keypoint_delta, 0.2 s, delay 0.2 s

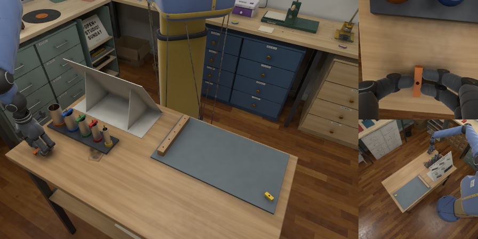R -567 845 675, 0 100 0, 90 0 -43, 11, tips 0 -18 158, 15 16 159, -15 15 159. Base. Camera 853, 2 70 72, 100 -3 0

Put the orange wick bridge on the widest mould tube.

R501438522509500496489500506t500509496i500492497m500491497 B500500500
